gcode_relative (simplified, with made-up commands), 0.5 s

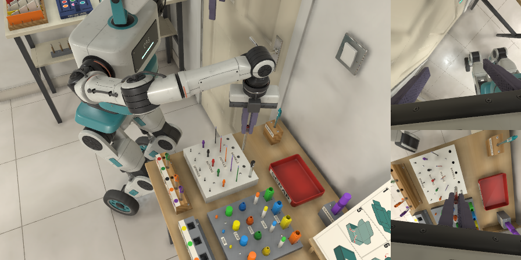R 566 -199 212, 1 0 -100, 96 28 0, 9. L 316 307 284, 0 0 -100, 0 -100 0, 128. Base. Camera 618 -839 988, -20 59 -78, 95 33 0

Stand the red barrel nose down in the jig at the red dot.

T1 G91 G1 X-102.9 Y-25.3 Z15.8 A0.3 B0.0 C-20.7 S0.3
